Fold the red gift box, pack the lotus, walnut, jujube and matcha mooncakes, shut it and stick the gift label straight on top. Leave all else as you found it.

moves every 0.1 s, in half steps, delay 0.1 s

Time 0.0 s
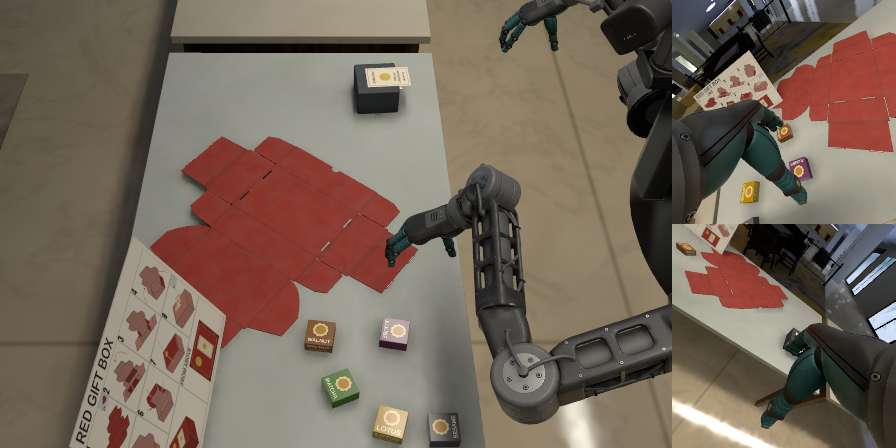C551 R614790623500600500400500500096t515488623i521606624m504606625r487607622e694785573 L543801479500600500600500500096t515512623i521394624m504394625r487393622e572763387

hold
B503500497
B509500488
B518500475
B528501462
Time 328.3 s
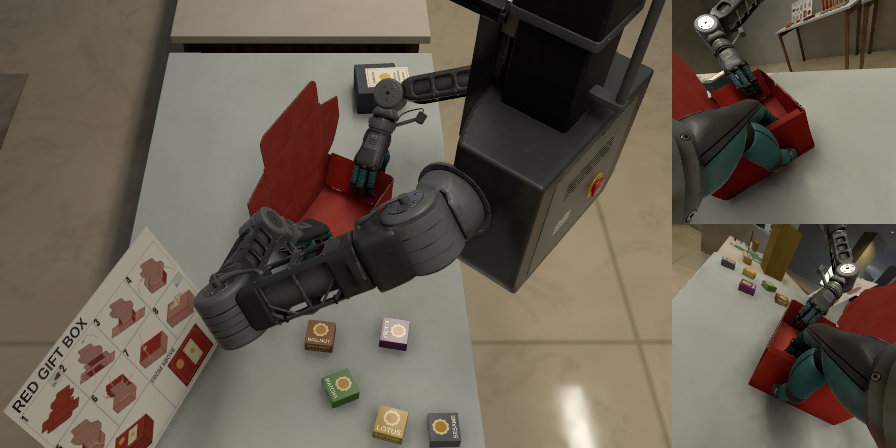C551 R524847559502598480451483414030t515525624i521569625m504570625r488577622e614772583 L494848509523597493441508420002t522461623i523443625m504445622r488447621e460760417

R500506497500500494500t501520495i499492499m500494499r500497499
R500508500501498493500t502520494i500491498r500497499
R500510500501498490500t502520494m501494498 Lt495476489i497517492m501507497
R501514501501500490500t502521494i500489497m501492498r500498500
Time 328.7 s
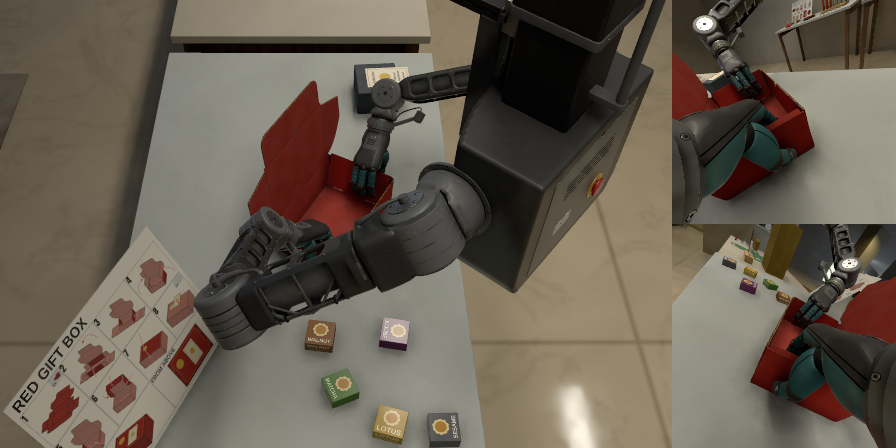C551 R524848560506598481451486414024t515529623i521567625m504569625r488573621e613772583 L494848509523597493441508420002t522461623i523443625m504445622r488447621e460760417

R501514501501500490500t501520494i499488497r500498500
R503516500503498491500m500493498r500498500 Li500519491
R504516498503498491500t500517494i499488496m500493498r500498500
R503514497t500518494i499487496m500492498r500498500 Lt495476489i498517492
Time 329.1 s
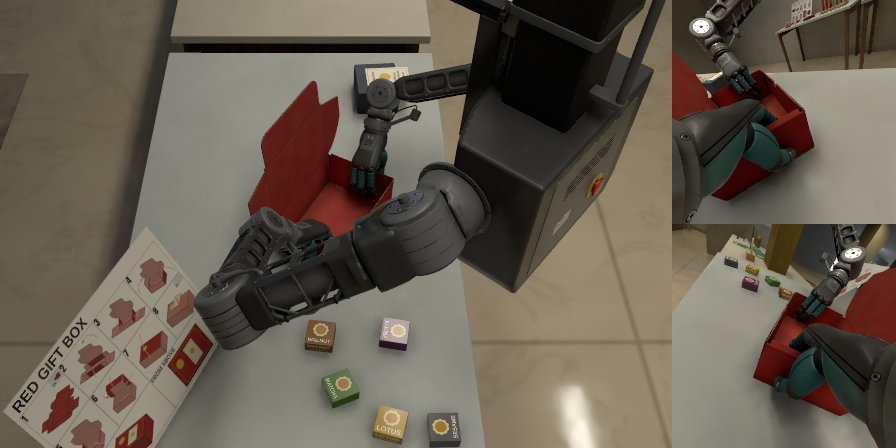C551 R525849562513598482451491414014t516536622i521564625m504565624r488571621e610772583 L494848510523597493441508420002t522462623i525444624m504445622r488447621e460760417

Rt500517494i500487496m500492498r500498500 Li494511495r500502499
Rt500517494i500487496r500497500
Rt501519493i499487496m500493498 Li496515494m500506497
Rt501520492i499487495r500497500 Li497517493
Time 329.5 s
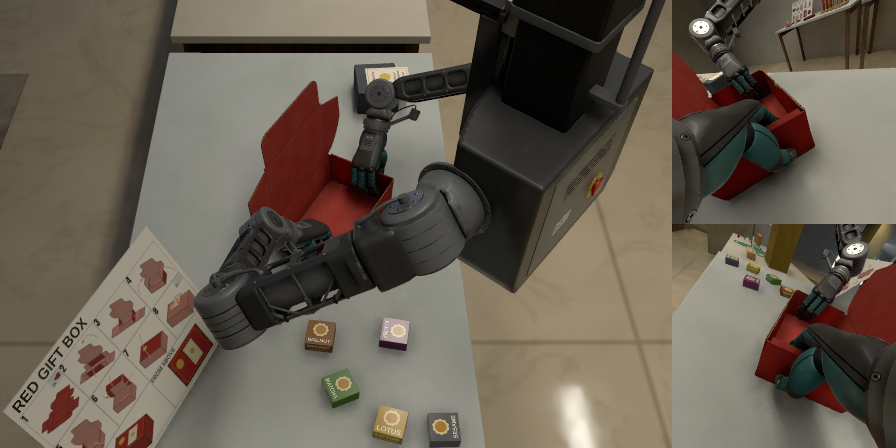C551 R525850562515597483451492413006t516539621i521560624m504561623r488568621e609772583 L494848509523597493441508420003t522462623i523443624m504445622r488447621e460760417

Rt501521491i499487495m500494498r500497500
Rt501521491i500487495m500494498
Ri499486495r500497499
Rr500497499
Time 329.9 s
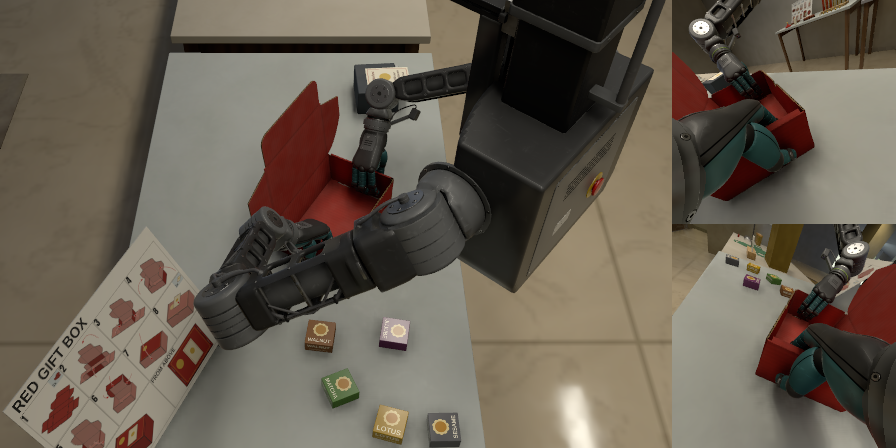C551 R525850563515597483450492413004t516540621i521558624m504559623r488564621e609772583 L494848509523597493441508420003t521462623i522444625m504446622r488447621e460760417

Ri499487494 Lt496487495i499509496m500503498r500501500
Ri500487494 Lt501500500i500501500m500501500r500501500
Rt501521491r500499500 Lt500502500i500498500m500498500r500498500
Lt499504500i500496500m500496500r500496500
Lt497510500i500489500m500488501r500489500
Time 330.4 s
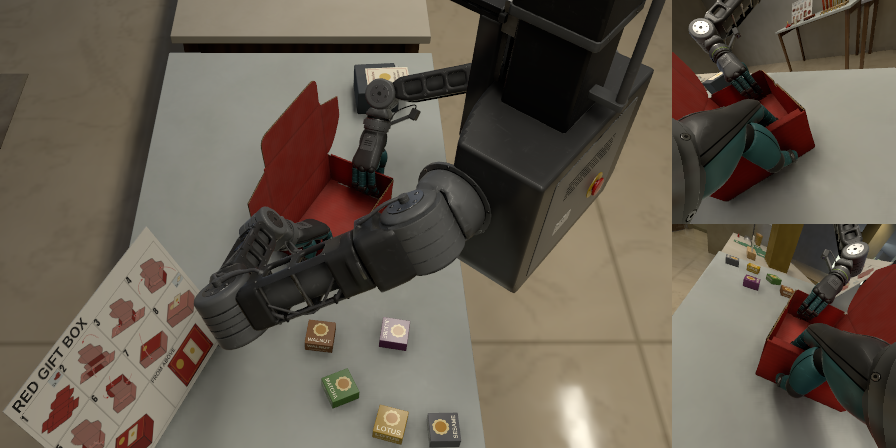C551 R525850562515597483451492413003t516540621i521558624m504559624r488562620e609772583 L494849510523597493441508420006t522465624i522443625m504445622r488447621e460760417

Lt495513500i500486500m500484502r500484501
Rt500519492i499485494m501493497r500499500 Lt494512500i499487500m500487502
Lt496505501i498491500m500494502r500491500
Lt498500501m500499501r500497500
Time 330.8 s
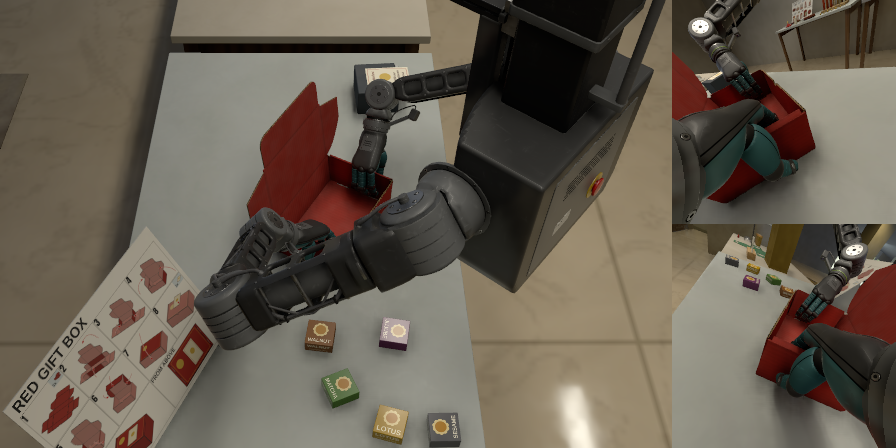C551 R525850562515597483451492413003t516541621i520559624m504560624r488561620e609772583 L494849509523597493441508420037t517478624i522426625m504428625r488430622e461761417

Li499502500
R500512494497500494500r500498500 L504494496502490504500i500505500
R498514496491500483500 L514480491505474510500
R497518494486500476500 L515458490510472515500m500502500e482454461
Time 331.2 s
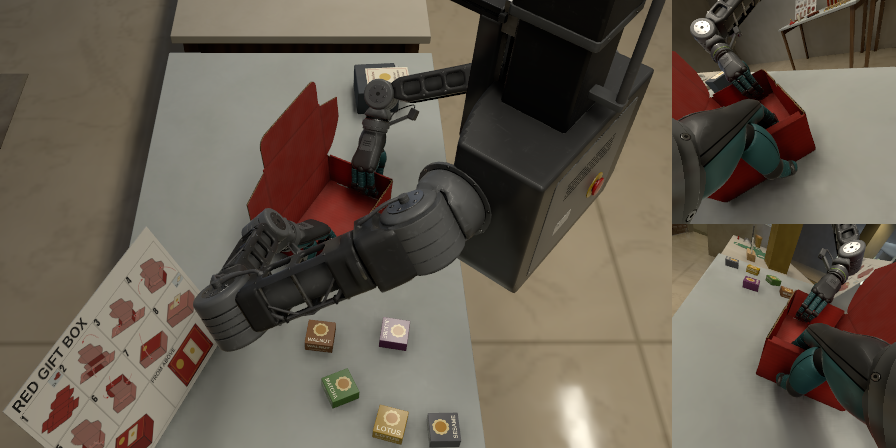C551 R525850562517597481450492414003t516541621i520559624m504560624r488561620e608772583 L495848509521598495445508417036t516477625i521427625m504427625r488428622e460760416

R497522494485500475500t499518492r500497499 L511434491515486522500i501502501e480446463
R497522494488500475500t503522489i500486494m500494498 L507418496515496525500
R500524494489502476500 L504414496509500517500i500501500
R503526494491502481500 L500432497505500510500
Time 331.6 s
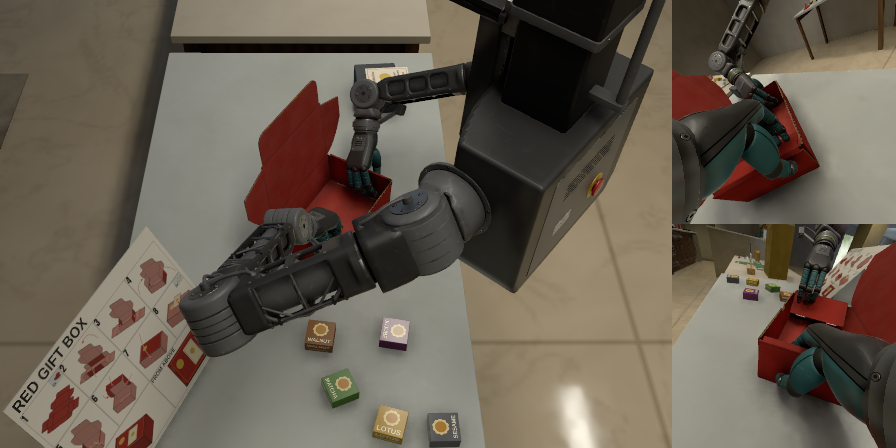C551 R524850562531591473450492414003t516541621i520559624m504559623r488560620e598773581 L497836509508600505452509412034t516478625i521429626m504428626r488428622e457750408

L500466500
R505522491500502497500
R508518491507502510500 L500500497t499499499
R511514491512502522500
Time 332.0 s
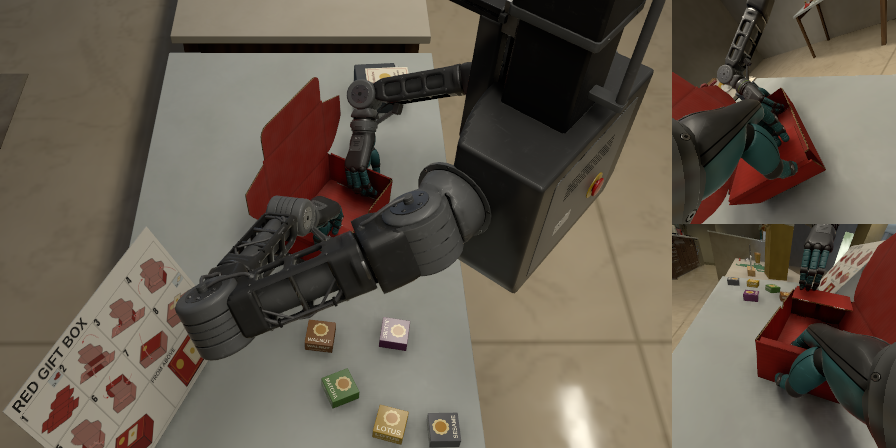C551 R524850562533590473450493414003t518540621i520558624m504559623r488559620e596773580 L497827509504600508452508413034t515478625i521429625m504429625r488428622e457747405

R512508492515502528500
R510508493512502522500e548494510
R507508493506502511500t502520490m500493496
Lt500500501
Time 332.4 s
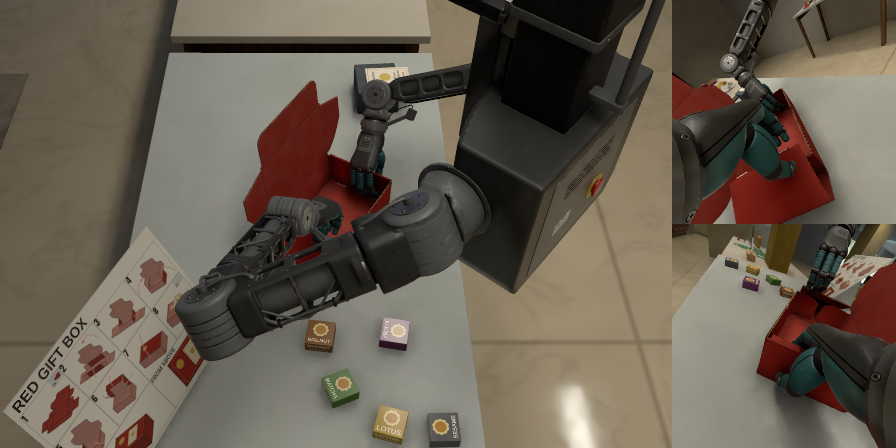C551 R524850562517597482450492413003t517542621i520560624m504560624r488560620e607772583 L497827509504600508452508413033t515477624i521429625m504429625r488428622e457747405

hold
R504510496
R504510496497500494500
R501514496490500485500
R501516496487500479500
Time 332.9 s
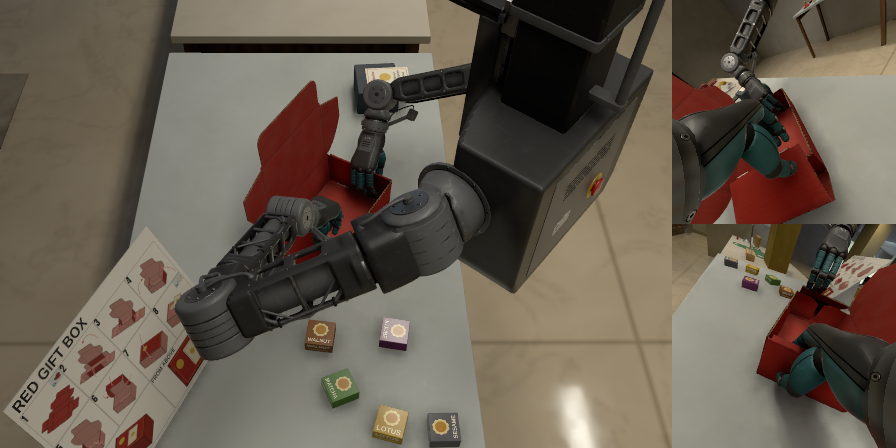C551 R525850562517597481450492414003t516542621i520560624m504560624r488560620e607772583 L497827509504600508452508413033t515477625i521429625m504429625r488428622e457747405

R501518496488500478500
R501520496488500478500
R503524494488500478500
R503524494491502481500
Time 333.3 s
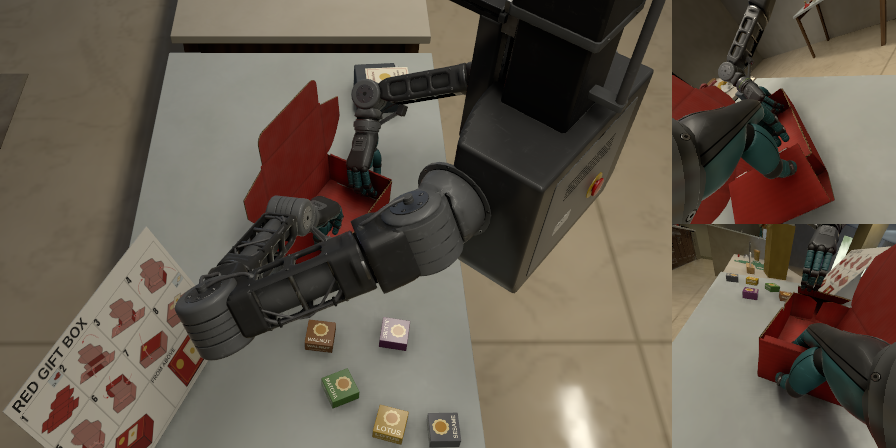C551 R524850562531591473449491414003t517541621i520559624m504559623r488560620e598773581 L497827509504600508452508413033t515477625i521429625m504429625r488428622e457747405

R505524494494502486500
hold
hold
Rt501517493i500490496m500496499r500499500
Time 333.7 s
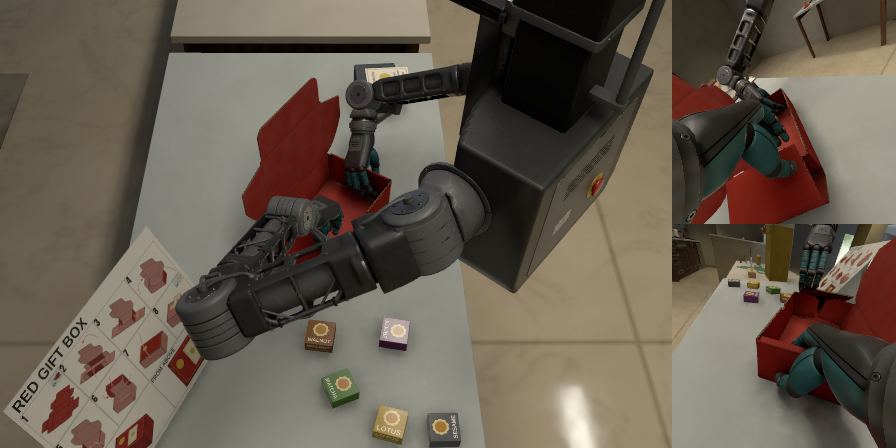C551 R524850562534589471450492414003t517540621i520559624m504559623r488559620e595773580 L497827509504600508452508413033t515477625i521429625m504429625r488428622e457747405

Rt500506498i500496499m500499500r500499500
Rt500499500i500501500m500501500r500501500
Rt500497500i500503500m500503500r500504500
Rt500497500i500504500m500504500
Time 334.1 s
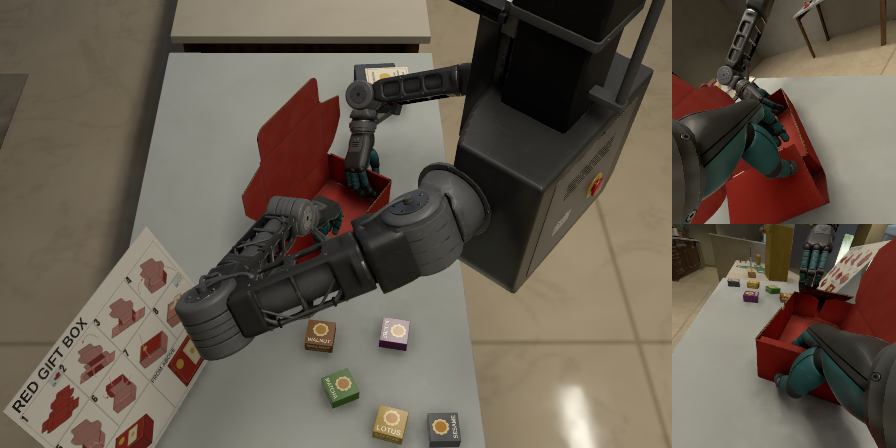C551 R524850562534589471450492414005t518539621i520559624m504559623r488559620e595773580 L497827509504600508452508413033t515477625i521429625m504429625r488428622e457747405

Rr500503500
Ri499500500m500501500
R513520498495502490500t499500500i500499500m500499500
R513518498496502493500
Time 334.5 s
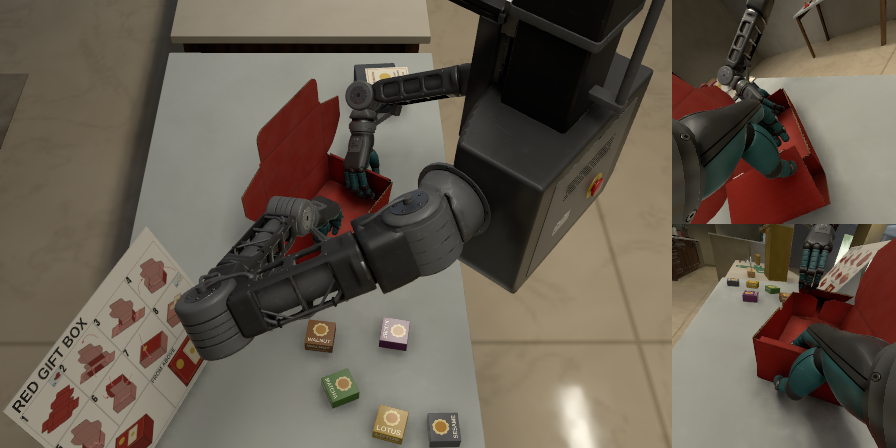C551 R523851562534590471450491414012t518536621i519563624m504563623r488563620e595773580 L497827509504600508452508413033t515477625i521429625m504429625r488428622e457747405

R514514497499502499500
R514510497506502505500
R515506495509502514500
R513498495512502519500
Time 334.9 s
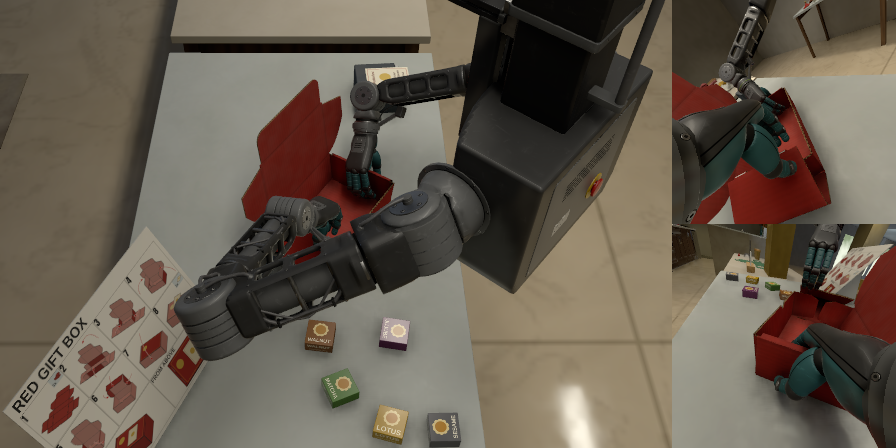C551 R524851562528593475450492414011t517536621i520562624m504562623r488563620e598774581 L497827508504600507452508413033t515477625i521429625m504429625r488428622e457747405

R506494497511500518500t500497501i500501500m500502500r500501501
R500492500508500515500t500496501
Rm500501500
Rt500499500
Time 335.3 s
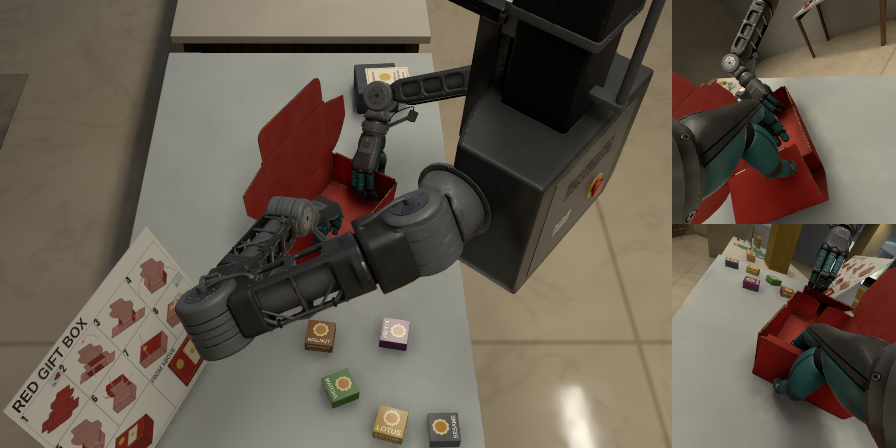C551 R525850561516597482450492414018t517531623i520564624m504564623r488564621e607773582 L497827508504600507452508413033t515477625i521429625m504429625r488428622e457747405

Ri500499500
Rt500501500
Rt499497502i501502501m500503502
Rt499501500i501500500m500502501r500498501
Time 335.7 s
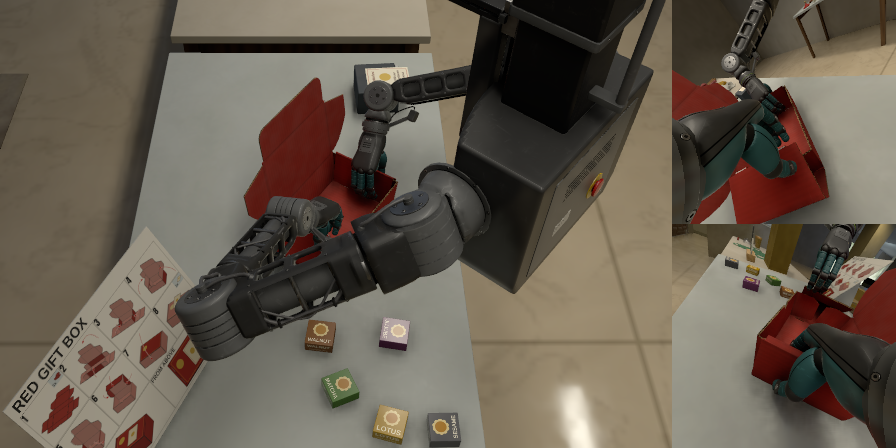C551 R525850561516597481450492414020t516530623i520564625m504564624r488564621e608773582 L497827508504600507452508413033t515477625i521429625m504429625r488428622e457747405

R503498500500502500500t500507498i501497499m501500500
R510498498500506497500t500512497i500494498m500497499r500499500
R513498498498508496500r500497499
R510498498498508496500i500494499m500497500e512492505
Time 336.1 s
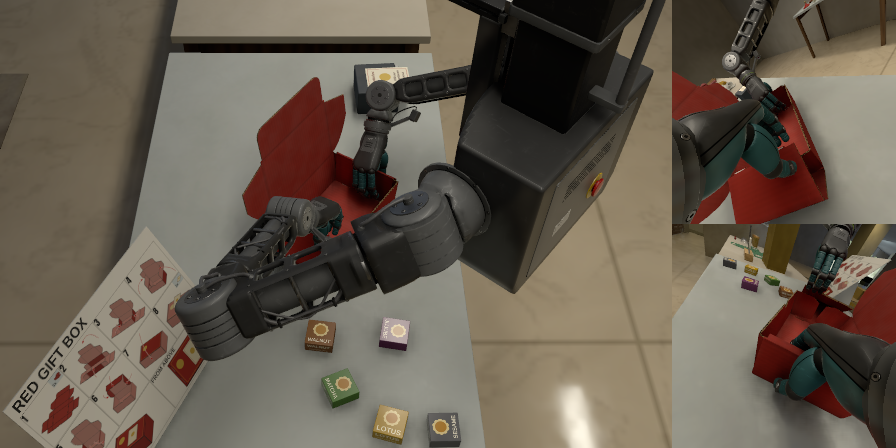C551 R526850561517597481448492415014t516534622i521563624m504564624r488563622e609773583 L497827508504600507452508413033t515477625i521429625m504429625r488428622e457747405

R506498500494506492500i500494499e496494504
R500500503488504481500t501504499i500494499m500498500
R496502502483502474500t501505499m500498500
R494502500482500472500i500495499
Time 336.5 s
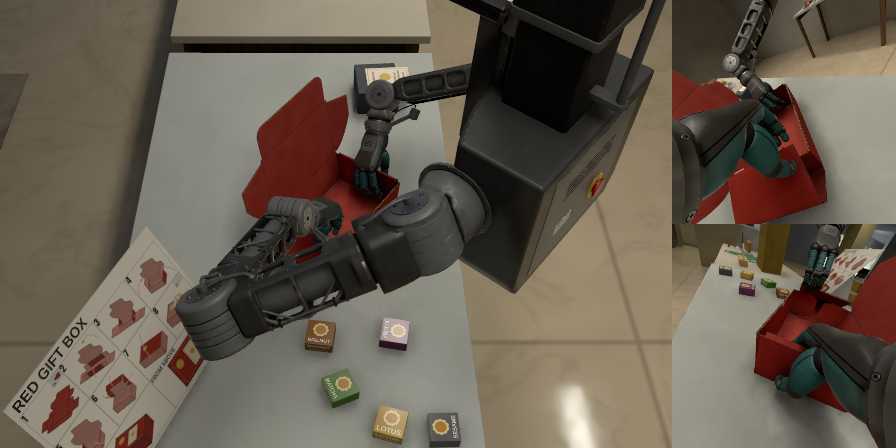C551 R528850561523594476444492417009t516537622i521560624m504562624r488561621e608772583 L497827508504600507452508413033t515477625i521429625m504429625r488428622e457747405

R496504502483500474500t501506499m500498500
R499508501484500477500t501508498i499495499m500498500
R501512501487500479500m500498500
R503514500492500485500t502509498i500495499m500498500
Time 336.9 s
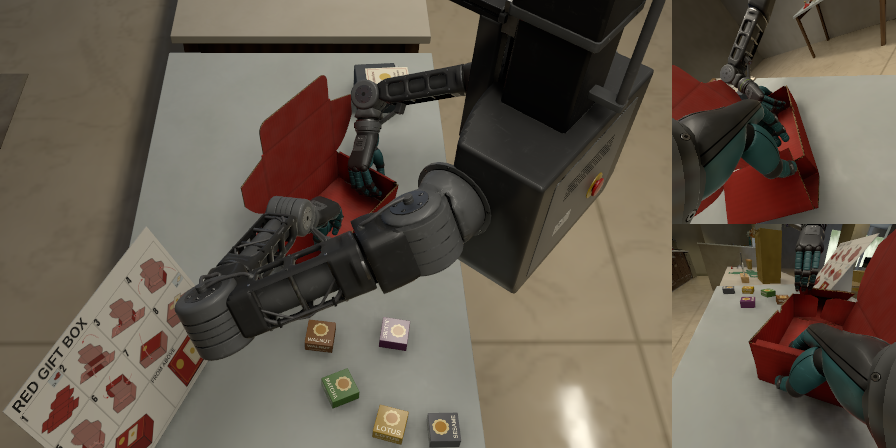C551 R527849561539585465443492418007t515537623i521558624m504559624r488561621e597773580 L497827508504600507452508413033t515477625i521429625m504429625r488428622e457747405

R504516501494502489500t501510497m500498500
Rt501511496i500494498
R507516501m500498499
hold
hold
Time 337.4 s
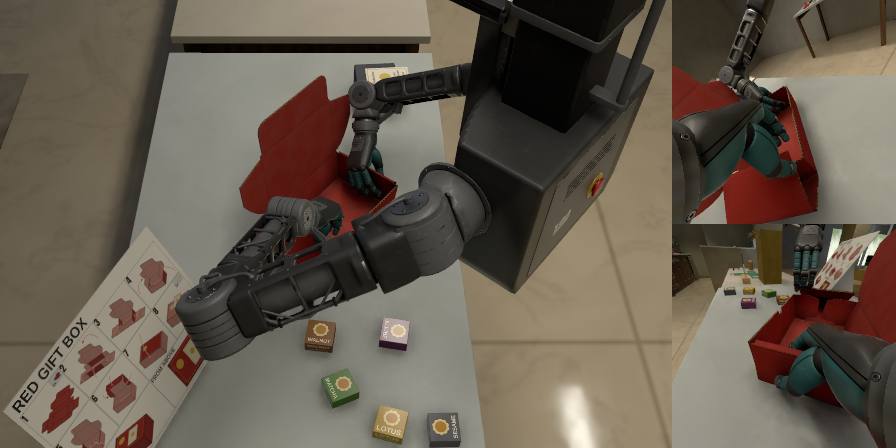C551 R526849561540585465444493418005t516537623i521558625m504557624r488561621e595773580 L497828508504600507452508413033t515477625i521429625m504429625r488428622e457747405

R511508497497512494500t500506498i500497499m500499500
R512502492501518501500t500500501i501500500m500500501
R517498491504514507500t500498500i500503500m500503500r500502500
R514496491508506512500t500496500i500504500m500505500r500505500
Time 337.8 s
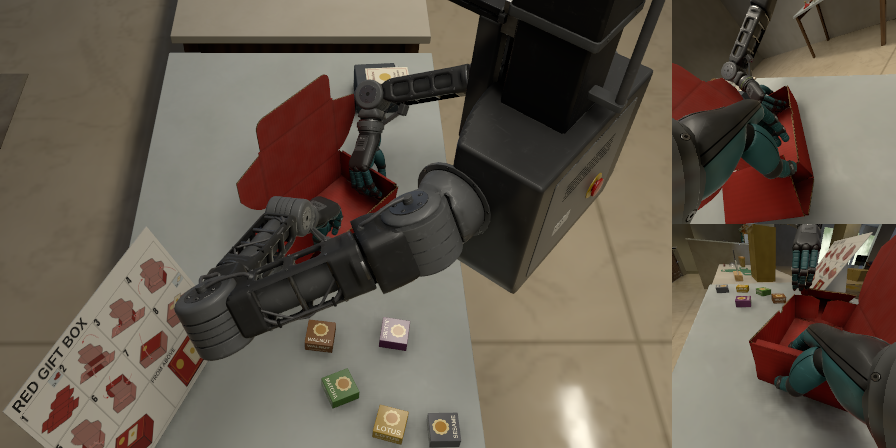C551 R527849560535587465438493422007t516536624i521559625m504558625r488561621e600773581 L497827508504600507452508413033t515477625i521429625m504429625r488428622e457747405

R508496494505502510500t500494500i499506500m500507500
R506498497499502507500t500493500i500506500m500507500
R506500497497502506500t500494500i500505500m500504500r500502500
R506502497497502503500i500504501m500502501
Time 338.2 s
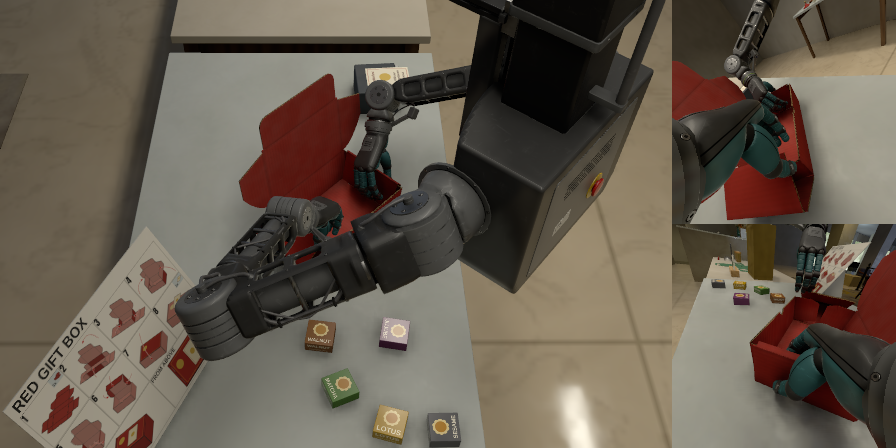C551 R529848559528590466437491423023t515529624i521566625m504566625r488566621e608773582 L497827508504600507452508413033t515477625i521429625m504429625r488428622e457747405

Rt500499501i500500501m500500501
R500500500r500500501
Rt500501500i500498500m500499500
hold
R501500501500502500500t500506500i500495500r500495500
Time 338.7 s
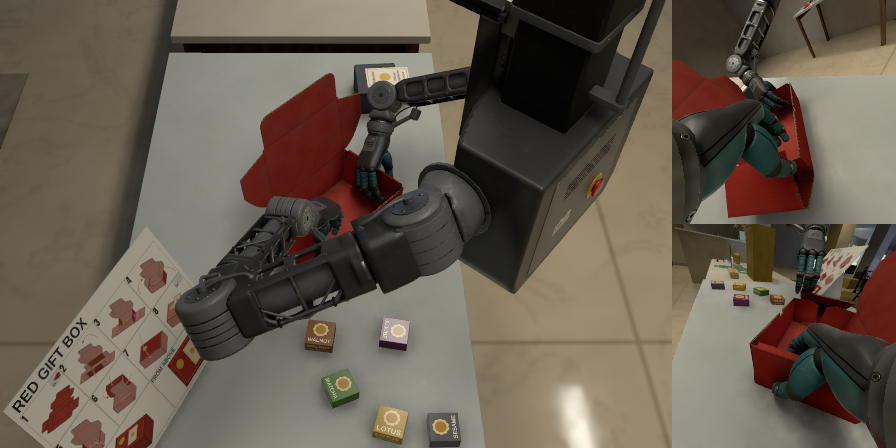C551 R529849558527590465437490423026t515526625i521567626m504567626r488567622e609773582 L497827508504600507452508413033t515477625i521429625m504429625r488428622e457747405

R506498500496506496500t501513497i500492498m500496499r500493500
R510494498491510489500t502525491i499485495m500492497r500495498
R511494497490512488500t503531486i499482493m500491496r500493498
R508496497490510488500t502521491i499485494
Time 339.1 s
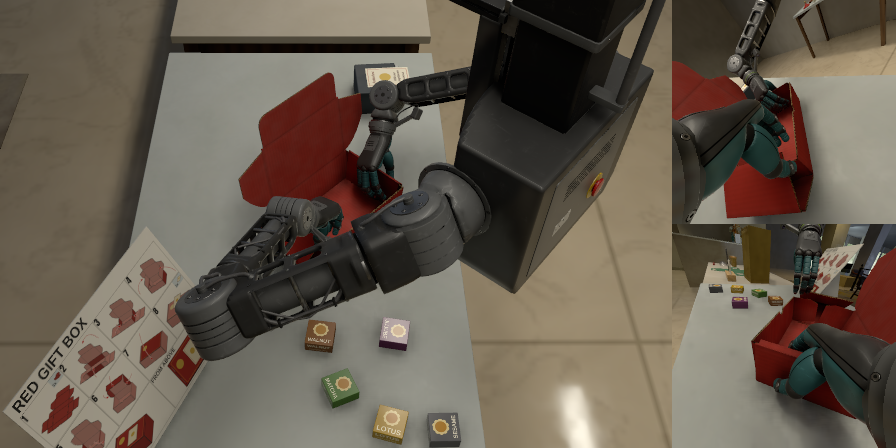C551 R531848558529588462433490426011t516536622i521562625m504563624r488562622e610773582 L497827508504600507452508413033t515477625i521429625m504429625r488428622e457747405

R506506500493506490500t502516493i500485494m500496499r500498500
R503516500494502495500t502515495i500485495r500498500
R503524500496502496500t502513496i500487496
R503528500493502493500t501510497i499492498m501499500r500499500
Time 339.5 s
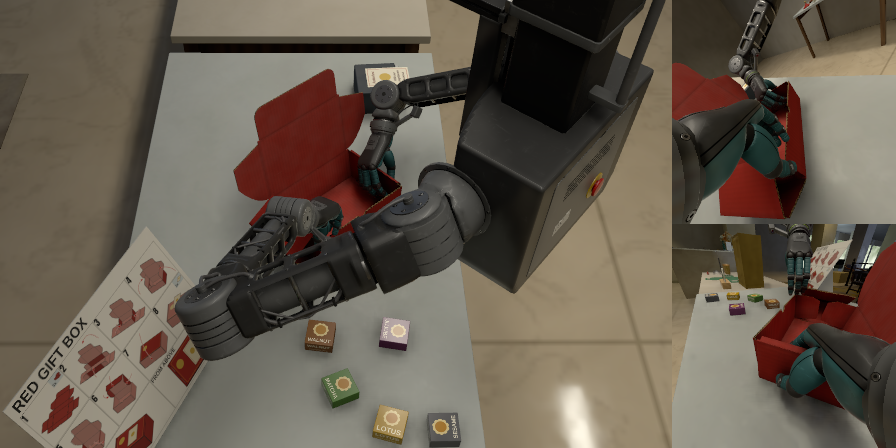C551 R531848558532584456430490429004t516540622i521559624m504559623r487558621e610774582 L497827508504600507452508413033t515477625i521429625m504429625r488428622e457747405

R504528501493502490500t500506498i499495498m500501501
R506528500t500504498i500498499m500502501e476508494
R507528501491502489500t500501499i500499499m500502501
Rt499500500i500501500m500502501r500501500
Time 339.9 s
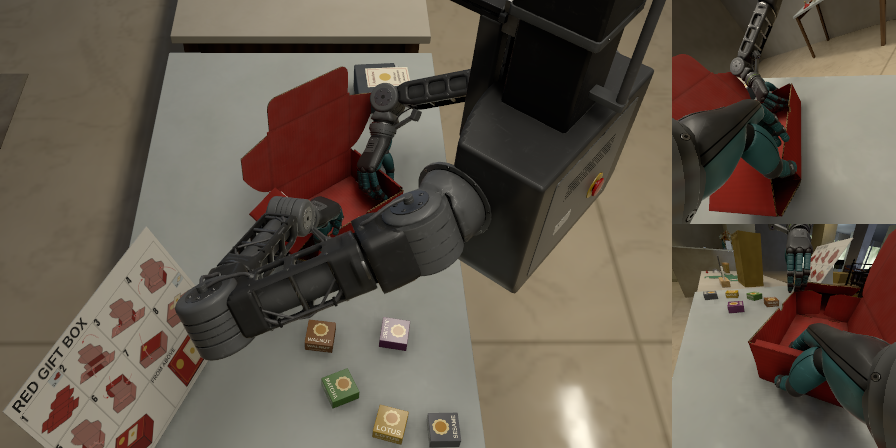C551 R531850558531585457430490430006t516537623i521558624m504559624r487557621e609774581 L497827509504600507452508413033t515477625i521429625m504429625r488428622e457747405

Rt499499500m500502501
R511526500
Rt499501500r500501500
Rt499504500i500498500m500499500
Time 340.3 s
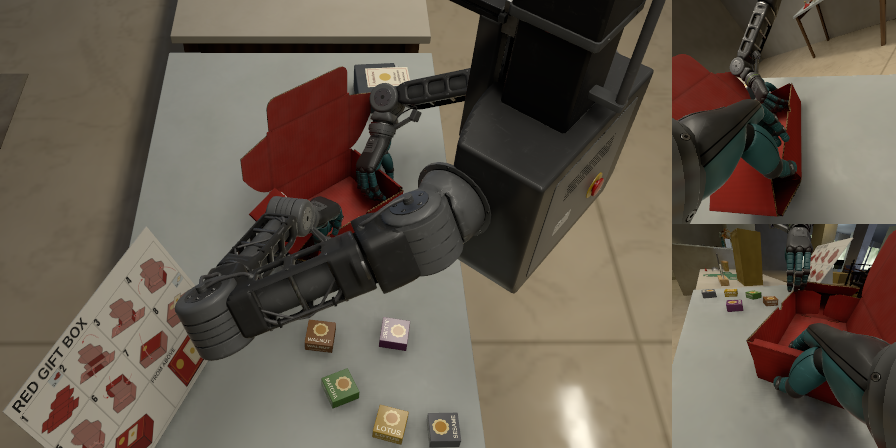C551 R530850558530585458430490430011t517535623i521560625m504562625r487559621e609774581 L497828509504600507452508413033t515477625i521429625m504429625r488428622e457747405

Rt499505499i500497500
Rt500513496i500492498m500496499r500499500
Rt502523490i499486495m500494498r501498499
R513524498485500486500t503529486i499484493m500493497r501497499
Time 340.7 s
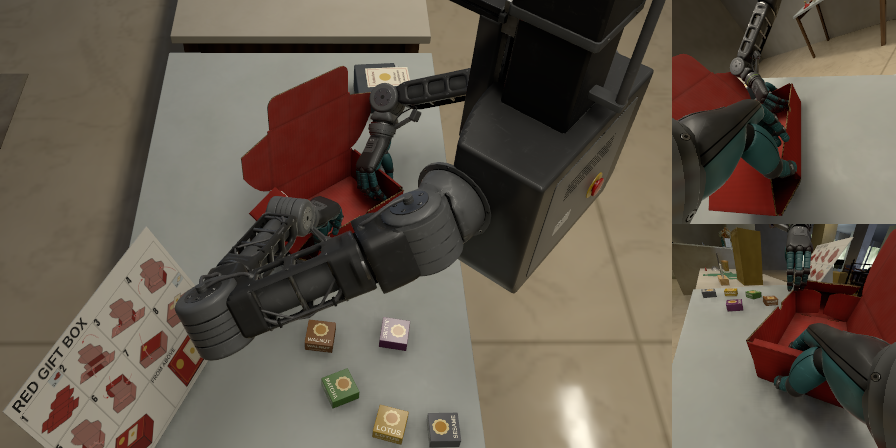C551 R530850558531585458430490430006t516537623i521557625m504559624r487559621e609774581 L497827509504600508452508413033t515477625i521429625m504429625r488428622e457747405

R513524495484502485500
R511526494481502482500t503529486i500483493m501493497
R512526492479502478500
R514528491476502475500
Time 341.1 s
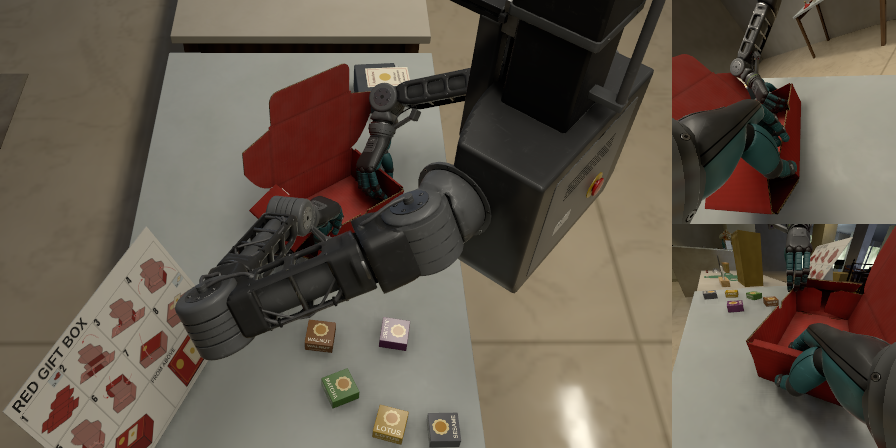C551 R530850558531584457430490430004t516538623i522557624m504557624r488557620e608774581 L497827509504600508452508413033t515477625i521430625m504429625r488428622e457747405

R517532491472502474500r500499500
R517532491472500474500
hold
R501500499500500500500 L500500497
